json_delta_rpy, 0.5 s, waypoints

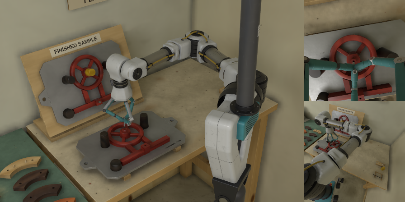R 521 -108 84, -1 -3 -100, -87 -49 2, 0, tips 0 -6 166, 6 3 166, -6 4 165. Base. Camera -320 1039 1141, 44 -71 -55, -86 -51 -2

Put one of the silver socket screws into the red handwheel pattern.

{"arm": {"position": {"x": 0.7, "y": -0.1, "z": -9.2}, "rotation": {"roll": -0.4, "pitch": -0.4, "yaw": 0.0}, "thumb": {"thumb_x": 0.0, "thumb_y": 4.7, "thumb_z": -2.4}, "index": {"index_x": -11.5, "index_y": -5.7, "index_z": -7.5}, "middle": {"middle_x": 11.6, "middle_y": -4.7, "middle_z": -7.2}}}
